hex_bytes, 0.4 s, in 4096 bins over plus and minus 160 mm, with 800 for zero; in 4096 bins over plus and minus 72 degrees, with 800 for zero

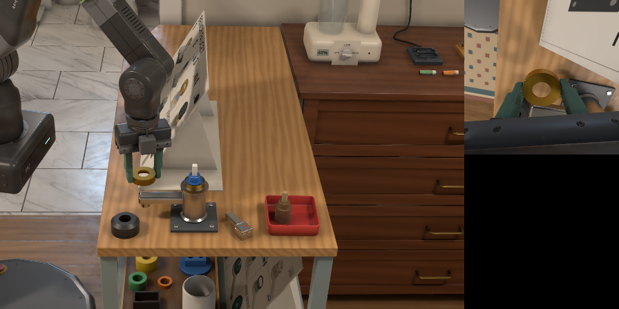R -146 952 1379, 0 100 0, 94 0 35, 51. Base. Camera 1031, 3 54 84, 100 -5 0

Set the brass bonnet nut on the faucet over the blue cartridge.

69295D4337F07FA638A15800800800
